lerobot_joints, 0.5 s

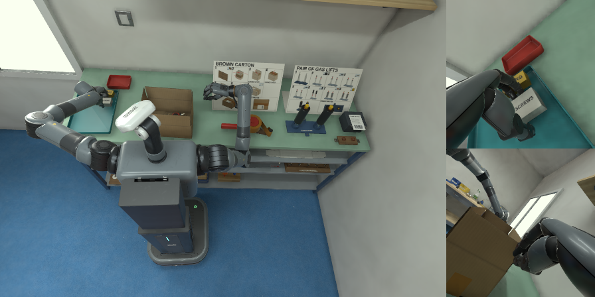R joints 18 30 17 109 104 -90 -47, 524 -194 1026, 13 63 -76, 14 75 65, 0, tips 17 41 123, 24 52 124, 6 50 124, -13 51 121. L joints 65 83 -89 94 70 -31 40, 638 423 857, -4 1 -100, -100 0 4, 62, tips 16 -8 123, 27 -86 125, 6 -86 124, -16 -86 121. Torso joints 622. Base. Camera -379 -156 2044, 49 -10 -86, -5 -100 8
{"right_j1.pos": 18.3, "right_j2.pos": 29.7, "right_j3.pos": 16.8, "right_j4.pos": 109.1, "right_j5.pos": 103.8, "right_j6.pos": -90.4, "right_j7.pos": -47.1, "right_grip.pos": 0, "right_thumb_x.pos": 16.6, "right_thumb_y.pos": 40.5, "right_thumb_z.pos": 122.9, "right_index_x.pos": 23.9, "right_index_y.pos": 51.9, "right_index_z.pos": 124.4, "right_middle_x.pos": 5.6, "right_middle_y.pos": 50.1, "right_middle_z.pos": 124.2, "right_ring_x.pos": -13.0, "right_ring_y.pos": 51.4, "right_ring_z.pos": 121.1, "left_j1.pos": 65.4, "left_j2.pos": 83.4, "left_j3.pos": -89.4, "left_j4.pos": 93.7, "left_j5.pos": 70.2, "left_j6.pos": -31.5, "left_j7.pos": 40.3, "left_grip.pos": 64, "left_thumb_x.pos": 16.4, "left_thumb_y.pos": -7.8, "left_thumb_z.pos": 123.5, "left_index_x.pos": 27.1, "left_index_y.pos": -85.9, "left_index_z.pos": 124.7, "left_middle_x.pos": 5.6, "left_middle_y.pos": -86.1, "left_middle_z.pos": 124.2, "left_ring_x.pos": -16.1, "left_ring_y.pos": -86.1, "left_ring_z.pos": 120.9, "t1.pos": 621.8, "forward.pos": 0.0, "left.pos": 0.0, "turn_left.pos": 0.0}

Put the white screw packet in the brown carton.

{"right_j1.pos": 18.3, "right_j2.pos": 29.7, "right_j3.pos": 16.8, "right_j4.pos": 109.1, "right_j5.pos": 103.8, "right_j6.pos": -90.4, "right_j7.pos": -47.1, "right_grip.pos": 0, "right_thumb_x.pos": 16.7, "right_thumb_y.pos": 42.6, "right_thumb_z.pos": 122.5, "right_index_x.pos": 23.9, "right_index_y.pos": 49.0, "right_index_z.pos": 123.7, "right_middle_x.pos": 5.6, "right_middle_y.pos": 49.5, "right_middle_z.pos": 123.9, "right_ring_x.pos": -13.4, "right_ring_y.pos": 51.3, "right_ring_z.pos": 121.1, "left_j1.pos": 63.5, "left_j2.pos": 84.7, "left_j3.pos": -89.6, "left_j4.pos": 95.9, "left_j5.pos": 66.6, "left_j6.pos": -29.9, "left_j7.pos": 43.4, "left_grip.pos": 64, "left_thumb_x.pos": 16.3, "left_thumb_y.pos": -8.0, "left_thumb_z.pos": 123.5, "left_index_x.pos": 27.0, "left_index_y.pos": -86.1, "left_index_z.pos": 124.7, "left_middle_x.pos": 5.6, "left_middle_y.pos": -86.0, "left_middle_z.pos": 124.3, "left_ring_x.pos": -15.9, "left_ring_y.pos": -85.5, "left_ring_z.pos": 120.9, "t1.pos": 621.8, "forward.pos": 0.1, "left.pos": 0.0, "turn_left.pos": 0.0}
